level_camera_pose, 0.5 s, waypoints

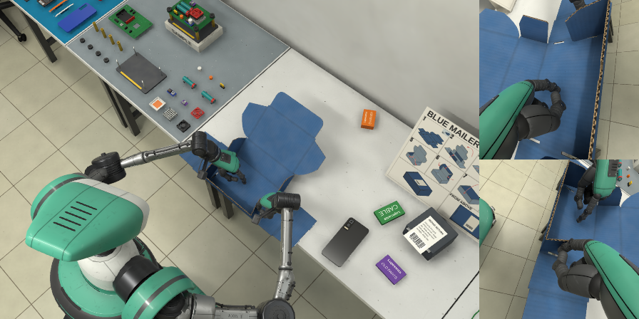R -10 1631 673, 10 97 -23, -52 25 82, 0, tips 33 78 95, 28 108 122, 5 41 64, -10 38 59, -22 38 54. L -167 1677 857, -16 99 1, -99 -16 5, 0, tips 33 -78 95, 29 -110 121, 5 -40 64, -10 -37 59, -22 -38 54. Base. Camera 1699, -6 87 48, 100 7 0
R498908418510597477448525582000t500500500i500500500m500500500r500500500l500500500 L458919464484599501401484505000t500500500i500500500m500500500r500500500l500500500 B500500500

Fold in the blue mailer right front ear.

R487912424518597481430526567000i501504499m500500501r500499500 L458922464480598501402480505000t500500499i500504501l500500499
